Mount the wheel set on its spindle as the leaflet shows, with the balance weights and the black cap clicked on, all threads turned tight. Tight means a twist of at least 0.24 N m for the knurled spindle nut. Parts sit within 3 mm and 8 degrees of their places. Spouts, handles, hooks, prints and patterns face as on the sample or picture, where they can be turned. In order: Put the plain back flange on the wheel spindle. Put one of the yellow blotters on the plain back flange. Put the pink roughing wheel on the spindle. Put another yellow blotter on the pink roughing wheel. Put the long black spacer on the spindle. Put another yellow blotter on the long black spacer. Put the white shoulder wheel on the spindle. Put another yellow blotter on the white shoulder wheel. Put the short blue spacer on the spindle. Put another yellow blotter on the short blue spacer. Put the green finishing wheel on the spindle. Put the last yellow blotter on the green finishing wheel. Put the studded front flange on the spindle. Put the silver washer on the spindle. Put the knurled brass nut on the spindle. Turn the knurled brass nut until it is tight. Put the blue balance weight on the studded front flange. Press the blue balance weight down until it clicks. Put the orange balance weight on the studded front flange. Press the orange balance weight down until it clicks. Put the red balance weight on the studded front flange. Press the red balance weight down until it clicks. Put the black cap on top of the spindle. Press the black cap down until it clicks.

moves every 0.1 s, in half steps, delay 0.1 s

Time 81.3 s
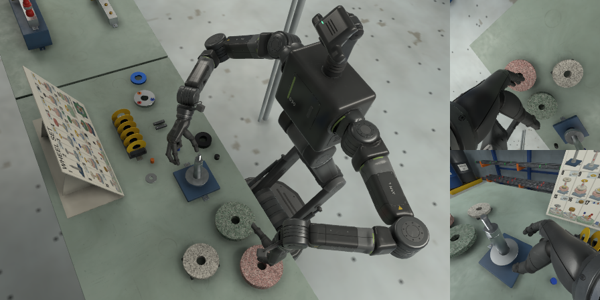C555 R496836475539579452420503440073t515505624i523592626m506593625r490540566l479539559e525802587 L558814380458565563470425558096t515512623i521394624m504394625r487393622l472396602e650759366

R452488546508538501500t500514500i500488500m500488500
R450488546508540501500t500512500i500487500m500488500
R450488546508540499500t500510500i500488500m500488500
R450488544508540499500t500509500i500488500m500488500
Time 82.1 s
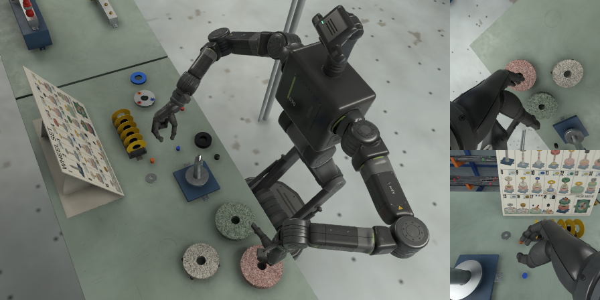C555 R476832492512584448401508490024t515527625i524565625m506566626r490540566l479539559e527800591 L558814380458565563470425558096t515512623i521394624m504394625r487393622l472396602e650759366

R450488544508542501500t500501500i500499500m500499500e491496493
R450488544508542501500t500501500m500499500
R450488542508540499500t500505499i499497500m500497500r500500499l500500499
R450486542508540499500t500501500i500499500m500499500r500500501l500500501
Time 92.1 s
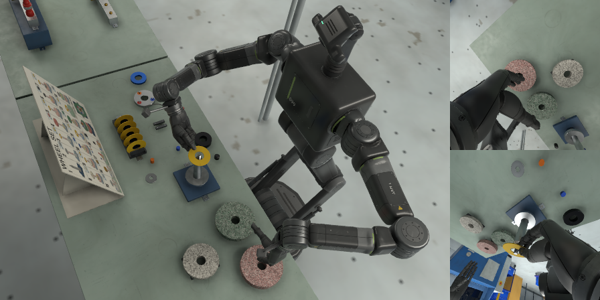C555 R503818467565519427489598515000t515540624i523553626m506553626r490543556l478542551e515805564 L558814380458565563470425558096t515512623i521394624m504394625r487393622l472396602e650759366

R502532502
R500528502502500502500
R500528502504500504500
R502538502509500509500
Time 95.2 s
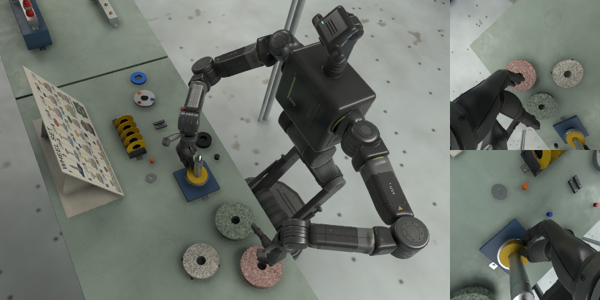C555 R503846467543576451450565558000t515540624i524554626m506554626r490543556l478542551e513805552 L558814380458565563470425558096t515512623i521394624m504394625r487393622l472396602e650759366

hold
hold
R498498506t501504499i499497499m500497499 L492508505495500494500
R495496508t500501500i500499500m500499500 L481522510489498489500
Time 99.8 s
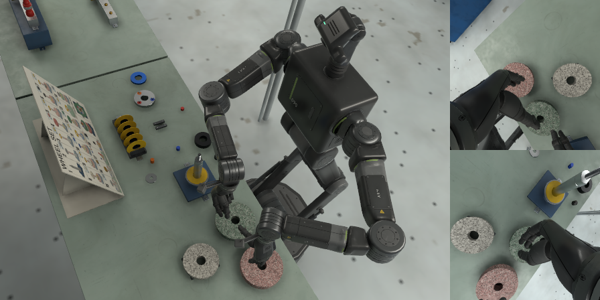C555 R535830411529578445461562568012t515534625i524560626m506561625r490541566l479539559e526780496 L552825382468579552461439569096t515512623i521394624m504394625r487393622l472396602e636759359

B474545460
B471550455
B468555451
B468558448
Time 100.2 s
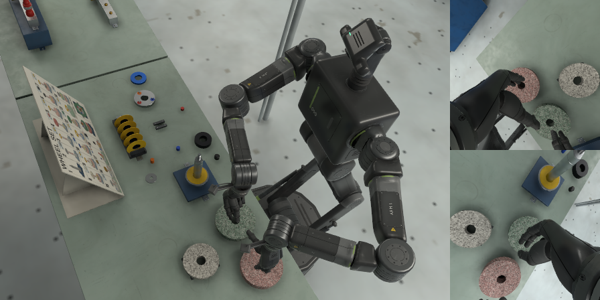C555 R545830408522579443469562573012t515534625i524560626m506561625r490541566l479539559e545780494 L558825377474579556470439573096t515512623i521394624m504394625r487393622l472396602e637759344

B466561446
B466562444
B466561446
B467558448
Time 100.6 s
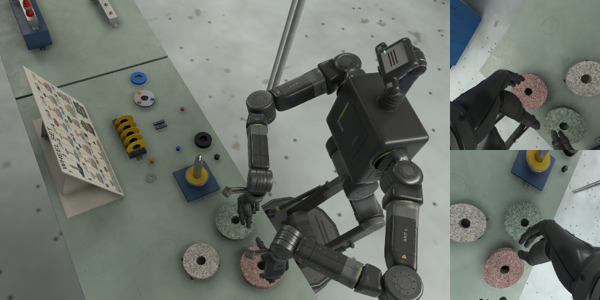C555 R555830402513579440481562576012t515534625i524560626m506561625r490541566l479539559e569780487 L564825369483579559481438577096t515512623i521394624m504394625r487393622l472396602e637759325

B469555451
B472549455
B476543462
B479536468
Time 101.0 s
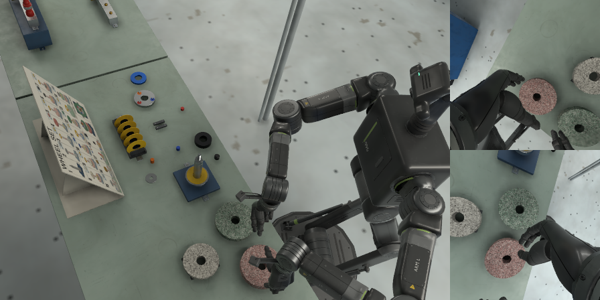C555 R564830396505579439491562578012t515534625i524560626m506561625r490541566l479539559e588780480 L568825362491579561492438578096t515512623i521394624m504394625r487393622l472396602e634759309

B483529474
B488519482
B494510490
hold
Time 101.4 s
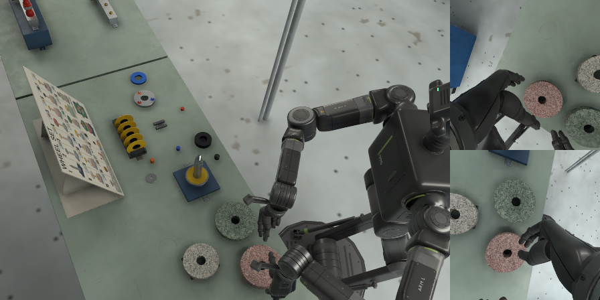C555 R568830393501579438497561579012t515534625i524560626m506561625r490541566l479539559e596780476 L569825359496579562497438579096t515512623i521394624m504394625r487393622l472396602e632759303

hold
hold
hold
hold
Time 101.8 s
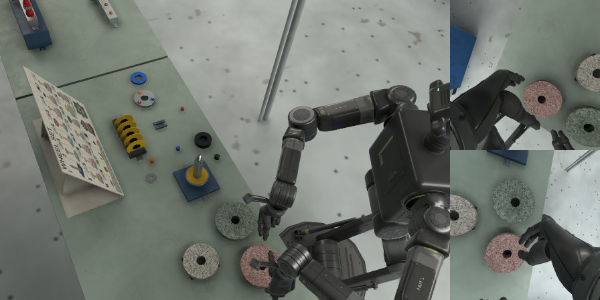C555 R567830394501579438497562579012t515534625i524560626m506561625r490541566l479539559e596780475 L568825360496579561497439579096t515512623i521394624m504394625r487393622l472396602e632759303

hold
hold
hold
hold
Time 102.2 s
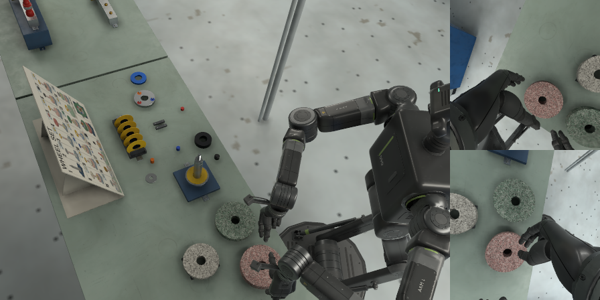C555 R568830393501579438497562579012t515534625i524560626m506561625r490541566l479539559e596780475 L569825359496579561497438579096t515512623i521394624m504394625r487393622l472396602e632759303

hold
hold
Rt500498500i499502500
Rt500489502i500513503m500507502r500499505l501499501
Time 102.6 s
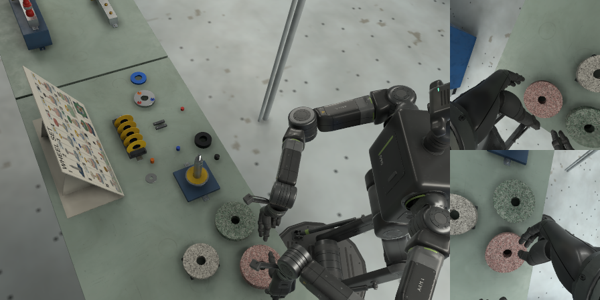C555 R567830393501579438497562579012t515534625i524560626m506561625r490541566l479539559e596780475 L569825359496579561497439579096t515512623i521394624m504394625r487393622l472396602e632759303

Rt500473502i499529502m500522503r499501526l502497513
Rt500462499i498536499m499533502r497527550l499509538
Rt501466496i497531495m498533499r497559548l493541546
Rm498523497r499558526l491565527
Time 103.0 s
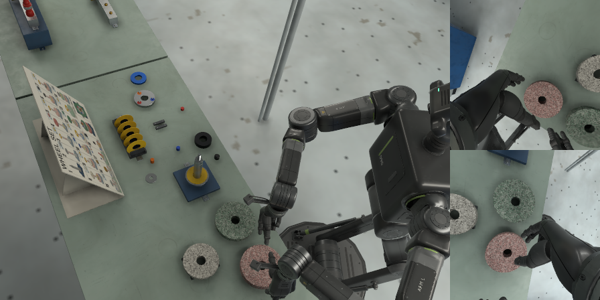C555 R567830393501579438497562579075t515502626i523595627m505588629r488552609l479540589e596780475 L569825359496579561497438579096t515512623i521394624m504394625r487393622l472396602e632759303

Rt500491498m499513497r500534506l492552504
Rr500516498l500523495
Rr500509498l501507497
Rt500501501i500501500m500499500r500503498l501504498 Lt500499500i500501500m500501500r500501500l500501500
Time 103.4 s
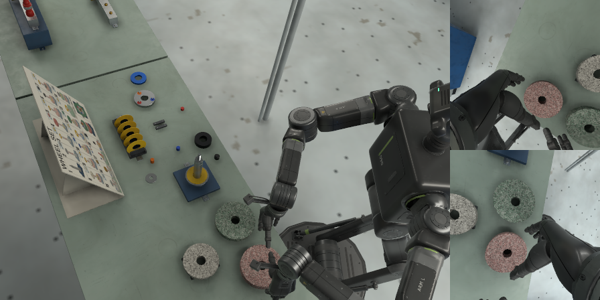C555 R567830393501579438497562579096t515488623i521602625m504606625r487603623l471601604e596780475 L569825359496579561497438579096t515512623i521394624m504394625r487393622l472396602e632759303

R502508500t500506501i500496500m500493500r500494499l500499501e500498496 L502510502t500494501i500506501m500507500r500507500l500505503
R502522500t500512501i500490500m500488500r500488500l500493503e498492496 L502526502t500489501i500511501m500512500r500512500l500508504
R502534500t500514501i500489500m500488500r500487500l501492504e499496492 L502546502t500485501i500514501m500512500r500512500
R500540500i500490500m500488500r500487500l501494503 L500560500t500487500i500512500m500512500r500512500l501507503
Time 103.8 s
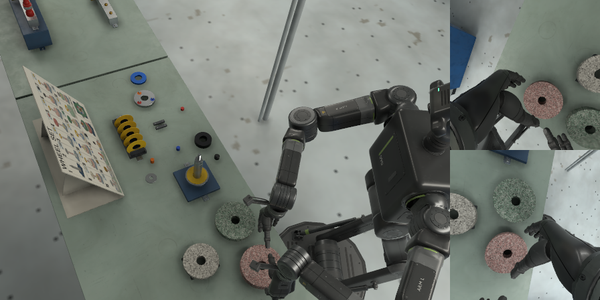C555 R567833393501579438497562579085t515495624i521594626m504596625r488596621l472597606e596779475 L569828359496579561497438579084t515503624i521404626m504403625r488403622l472402606e631761303

R502542500i500489500m500488500r500487500l500493503 L502564500t500488500i500511500m500512500r500512500l501507503
R502542500t500504499i500490500m500489500r500495500l500490502 L502562500t500494500i500510500m500512500r500512500l500511502
R504536500t500509500i500497500m500495500r500495500l500490501 L502550502t500494500i500505500m500505500r500505500
R504530502t500502500i500500499m500499500r500497500l500495500 L502538502t500499500i500501500m500500499r500503500l500506500
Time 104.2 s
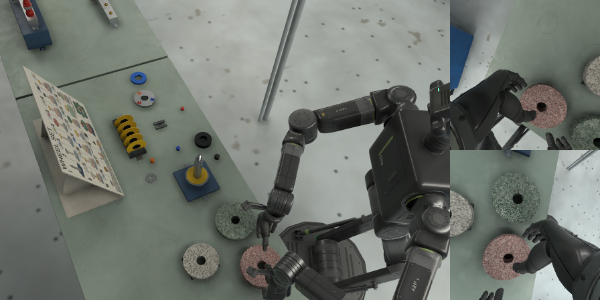C555 R567842392501579438497562579062t515505625i521581626m504582625r488584621l472586610e597783474 L568841359496579561497438579057t515490624i521418626m504418625r488418622l473414609e630765304

R502518502t501515499i500492499m500496499l500498500 L504522502t500485498i500506499m500503499l500503500
Rt500501500i500498500m500498500 Lt500498500i500502500m500502500
Rt500503500 Lt500491499i500506499m500504500r500501500l500501500
Lt500505501i500498501m500500501
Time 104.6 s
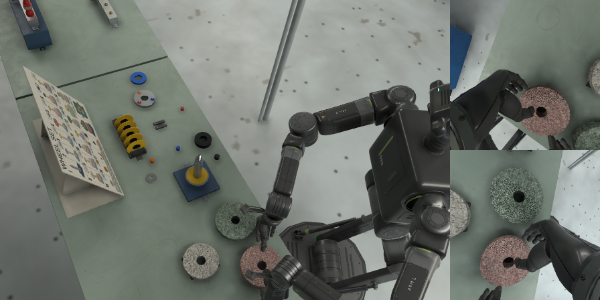C555 R567845392501579438497562579050t515514625i521578625m504580625r488581621l472583609e598785474 L569845359496579561497438579046t515482624i521422625m504420625r488419622l473418609e629766305

Li500498500
R502502500 L500502502
R502520498 L500520504
R502536496 L502536506
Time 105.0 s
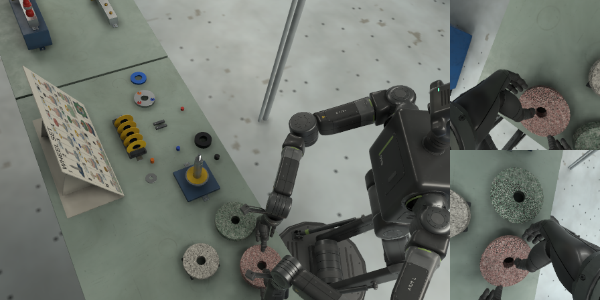C555 R567847392501579438497562579051t515513625i521580626m504580625r488581621l472583609e598785473 L568847359496579561497439579050t515486625i521421625m504420626r488419622l473418609e629767305

R502540498 L502540506500500498500
R502534498 L502532504
R502526500 L502526506500498500500
R500518496500498502500 L505518508500496502500
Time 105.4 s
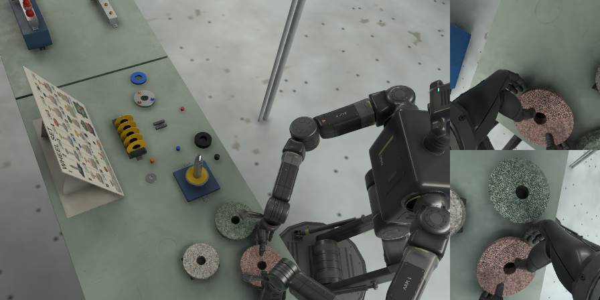C555 R567854391501579438497562579051t515513625i521580626m504580625r488581621l472583609e600789471 L568854360496579562497438579050t515486625i521421625m504420626r488419622l473418609e627770307

R501508492500494502500 L505508512500492500500
R499502488500490500500 L507500515500490500500
R499500482500490500500 L504498520500492500500e492498505
R500498480498494500500 L504498522502494500500e492498505
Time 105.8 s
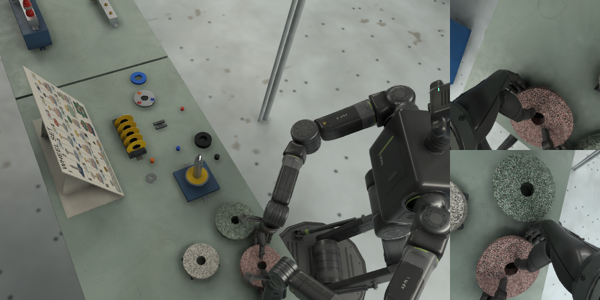C555 R567855389504579439493561579051t515514625i521579625m504580625r488581621l472583609e601789468 L569855362493579561492439578051t515486625i521420625m504420625r488419622l473418609e626771307

R502498474496494500500 L502498528504494500500e489500507
R502500474 L502500528
Rm500498500 L502500524m500502500
R505500488496498500500r500498500 Li500503501m500502500r500502500
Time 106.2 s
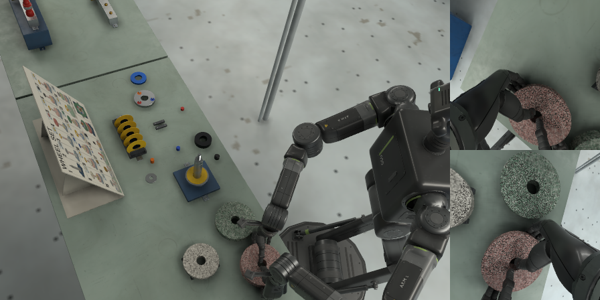C555 R566855386505579439491561579052t515514625i521581625m504580625r487582621l472583609e601788464 L569855365491579561490438578052t515486625i521418625m504419626r487417622l473418609e625770308

Ri501498501r500497500 Lm500502500r500504500
L501500512i500504501
Ri500499501m500499500r500499500 Lt500499499i500502500r500502500l500502500
R504498494494500500500t500504500m500495500l500496500 L501498508504500500500t500495500i500501500r500500499l500506500
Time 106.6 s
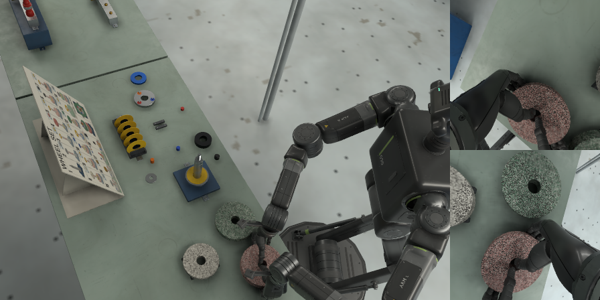C555 R566855386505579439491562578052t515514625i521581625m504579625r487582622l472583609e601789465 L569855365491579561490438578051t515486624i521419625m504420626r487418622l473418609e625770308

R504496498492500499500i499500500r500501500 L502494506508500501500i499500500m500500499r500499500
R504490502490500499500t500505500i500499500m500496500l500496500 L502488502510500501500t500496500
R504482504488500499500i500498500m500499500r500499500l500496500e492496525 L502480498512500503500t501488498i500508499m500504499r500502500
R503470508484500499500t502522495i500487499m500494498r500497500 L504472494514500503500t502470491i500519497m500510498r501504500
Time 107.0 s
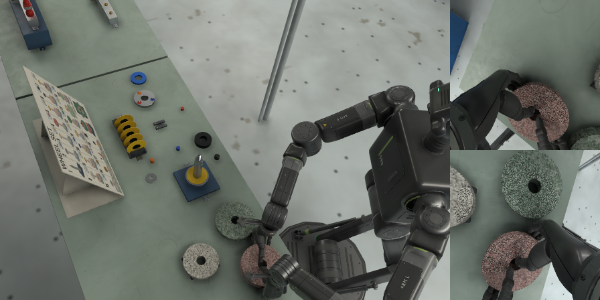C555 R566854386506575435491566575047t515518625i521583625m504577626r487583622l472577609e601789468 L569854365490575565490434574045t516479624i521417625m504420625r487416622l473424609e627770307

R503460510484500499500t504539486i500476496m500488496r500494499 L504462494516500503500t504457481i500529494m500515496r501507499
R503450512484500499500t504540482i499473494m500486495r500493499 L504452494516500503500t504464484m500514497r501508499
R501436512486500499500t503528489i499479496m500487496r501493499 L503440492514500503500t504470488i499525495m500515497r500507499l500502500
R501426510490500499500t502521493i499481497m500488497r500496500l500496500 L503426492t503479493i499520497m500511498r500505500l500504500
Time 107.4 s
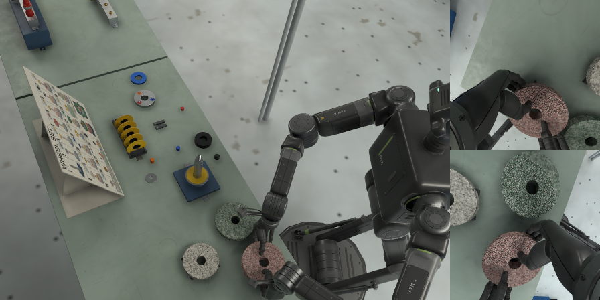C555 R566845387506567426492574566030t515531622i521576624m504574625r487579621l472576609e599788477 L569845364488566574492425566030t515469622i522424625m504425625r488420621l472424609e633767303

R501420508t501512497i500488499m501492498r500497500e483458513 L502418496500500500500t502486496i499514498m500508498l500503500
R502430504t500505499i500493500m501495499e480444502 L502428498t501492498i499508499m500504499
R502446504t500501500i500496500m501496499e484450497 L502444500498500500500t501497499i499505499m500503499
R502466504t499499500i500497500m500497499e492472495 L502466500t501500500i500503499m500502499
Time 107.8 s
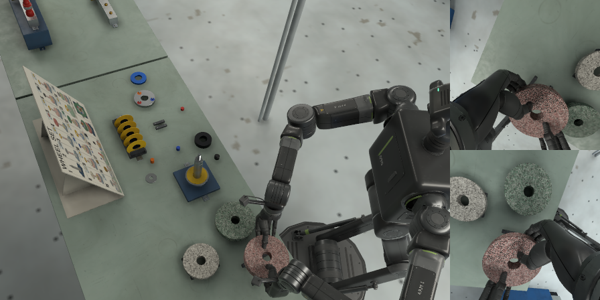C555 R566832388506565424492576565031t516528623i521576625m504573625r487577621l472572609e595780480 L569832363488565575492424565031t516472623i521425625m504426625r488422622l472427609e637764301

Rt499497501i500498500m500498499e497486494 Lt500502501i500502500m500501500r500501500
Rt499496501i500499500 Lt500504501i500501500
Rt499496501i501500500 Lt500504501i500501500r499500500
Rm500499500r500501500 Lt500504501i500501500m500501499
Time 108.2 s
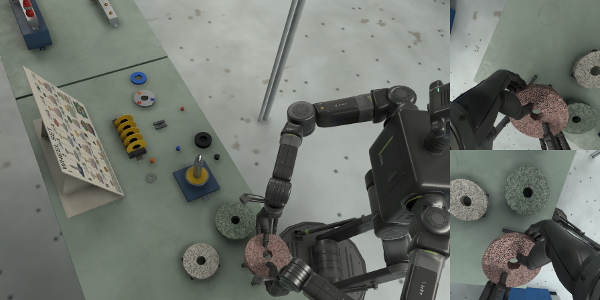C555 R566831388506566425492576565036t515524624i521576625m504573625r487577621l472572609e595779480 L569831363488565575492424565036t516475624i521423625m504426626r487422622l472427609e637763301

R504498502t500496501i500497500m500501500r500497500l500504500 L504496502t499505501i500503500m500501500r500503500l500497500 B502499500
Rt500497500 Lr501504500 B511495500
Ri499495500r500496500 Li500505500r501505500l500497500 B524489499
Rt500499500 L496498506 B535484499
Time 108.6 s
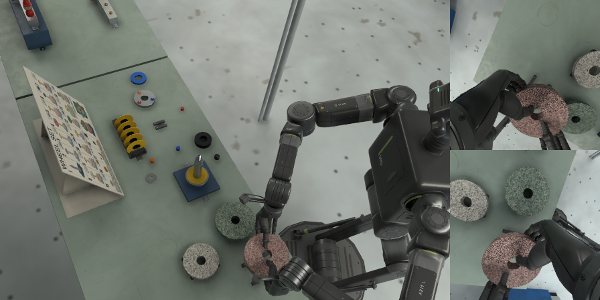C555 R564830389506566425491575566040t515520624i521577626m504574626r487576622l472576609e591779482 L567830364488565575492424565040t515480625i521423626m504425626r488424622l472424609e632763303

Ri500495499 Li500505500m500501499r500504499 B536484499
Ri500495499r501497500 Lr500504499 B529487499
Ri500494499 Li500505499m501501499 B514494499
Li500505499
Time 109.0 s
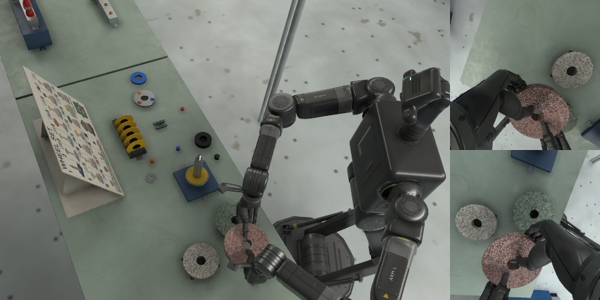C555 R547832398506565425493576565040t515520624i521576625m504574625r488574622l472576609e579779488 L550832373489566574491425565039t515480625i521425626m504426625r488426622l472424609e620763309

Li500506499
Ri500494500
Ri500494500
Rr500499499 Lm499500500
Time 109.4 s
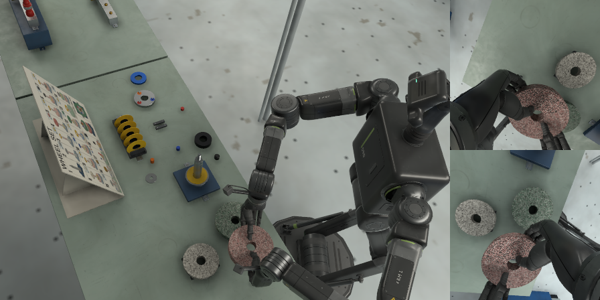C555 R553830395506566425492575566040t515520624i521575626m504574625r488574622l472576609e580779487 L556830370488565575492424565039t515480625i521426625m505426625r488426621l472424609e622763308

Ri499494499r499499499
Li499505499
Lr500502500
Ri500494499
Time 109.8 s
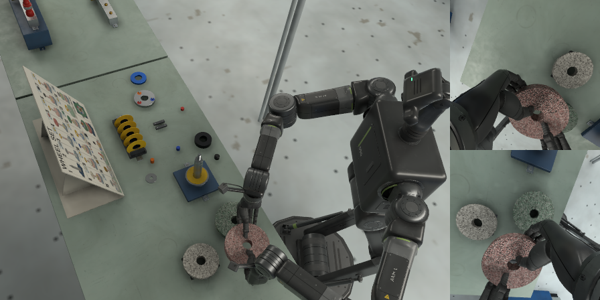C555 R550831396506566425493575565039t515520624i521574625m504574625r487574621l472576609e580779488 L553831371488566575492425565038t515480625i521427625m504426625r487426622l472424609e621763308

hold
R502498504 L502498502
L500498504i500504500r500502499
R500498504r501500500
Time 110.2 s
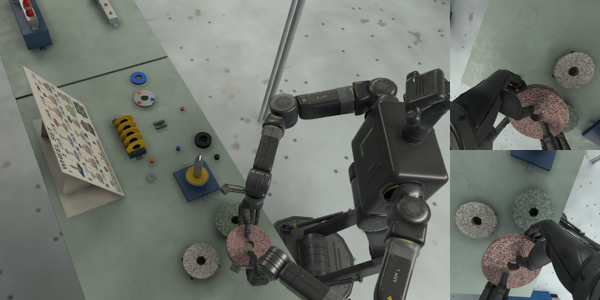C555 R551831396506566425492575565039t515520624i521573625m504574625r487574621l472576609e580779488 L554831371488566575492424565038t515480625i521427625m504426625r487426622l472424609e621763308

hold
hold
Ri500495499 Lr501502500
hold
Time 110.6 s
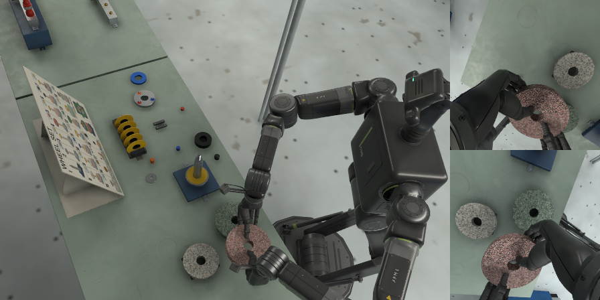C555 R551831396506566425492575565039t515520624i521573625m504574625r488574621l472576609e580779488 L554831371488566575492425565039t515480625i521426626m504426625r487426621l472424609e621763308

Ri500496500 Li501504499
Ri500496500r500499500
hold
hold
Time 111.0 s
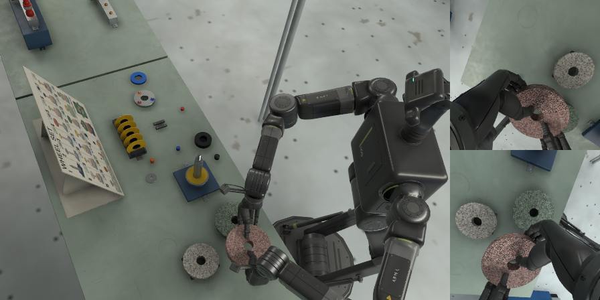C555 R551831396506566425492575565039t515520624i521574626m504574625r488575622l472576609e580779488 L554831371488566575492425565039t515480625i522427625m504426625r488425622l472424609e621763308

R494482520500502500500 L492482519i499503499r500502499
R485470539 L481468539500502500500
R471454560500504500500 L467454559500504500500
R466448571 L460448571498504500500i500503500r499502500
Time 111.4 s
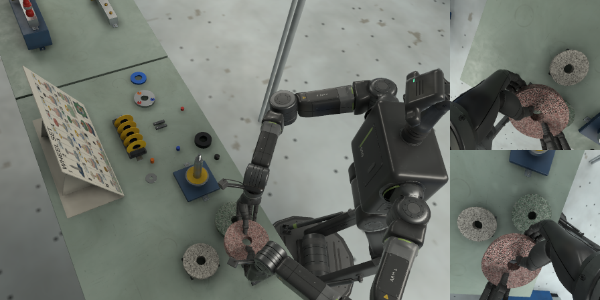C555 R548827402505566425493575565039t515520624i521574626m504574625r488575622l472576609e579777493 L550827377489565575492424565039t515480625i521426625m504426625r488425621l472424609e615763311

R462444575500504500500 L458444575498504500500
R464444575500504500500r499498500 L458442575500504500500
R464442573500504500500 L458442573500504500500r500503499
R464442575500504500500i499496499e500464546 L458440575500504500500i500504500m500500501e433478553
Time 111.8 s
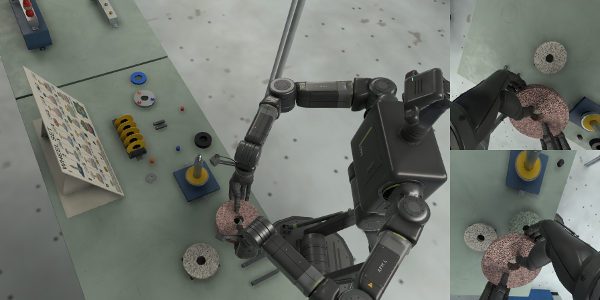C555 R540817416503565424495576565039t515520624i521574626m504574625r487574622l472576609e579773504 L541817391492566575494425565039t515480625i521426625m504426625r487425622l472424609e603761319

R464442575500504500500 L460442577498504500500e437474559
R464444575500504500500 L460442577500504500500e439472563
R464444575500504500500r501499499 L458444577500506500500r501503500e442478569
R462446577500504500500 L458444577
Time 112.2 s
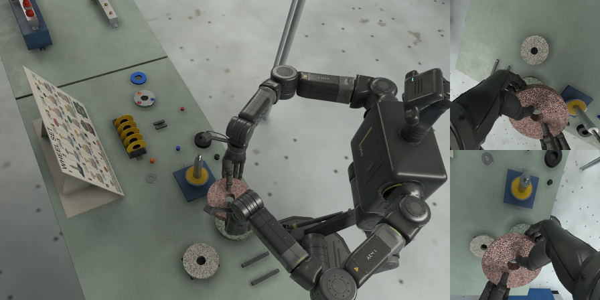C555 R532807431501565424497576565040t515520624i520574625m504574625r487574622l472576609e580766513 L533806406494566575496425566039t515480625i521426626m504426626r487425621l472424609e591756331

R459454579500506500500 L455454579500504500500i500505499m500500499
R459468583i500495499 L455468583498504500500
R459482585500504500500 L453482584498506500500
R457494587500504500500r500499500 L451494588
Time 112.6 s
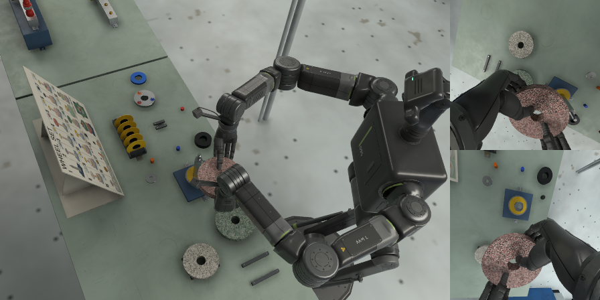C555 R523800447499565424499576565039t515520624i521574625m504574625r488574621l472576609e581763519 L523800421497566575498425566039t515480625i521427625m504426625r488426622l472424609e581754348

R457504589500506498500i501496500 L451502588500504500500i499504500
R457506587502506500500 L451504588500504500500r500502499
R459504585502506500500r500499500 L453502584500504502500
R461506581 L455506581500504502500
